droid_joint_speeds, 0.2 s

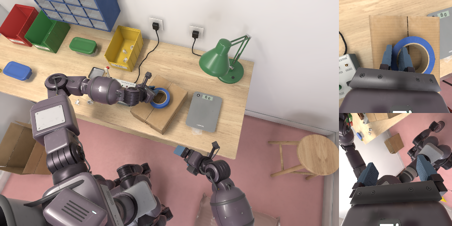R joints 86 46 -68 106 -57 59 42, 497 52 243, -39 63 -67, 28 -62 -74, 94. L joints 8 80 -9 129 -144 68 68, 529 439 137, 65 20 -73, 30 -95 1, 20. Torso joints 225. Camera 436 -20 1090, 11 31 -95, 88 -47 -5

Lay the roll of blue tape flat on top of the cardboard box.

[0.00, 0.00, 0.00, 0.00, 0.00, 0.00, 0.00, 0.00, -0.02, -0.05, -0.05, -0.02, -0.08, -0.02, -0.01, 1.00, 0.000]
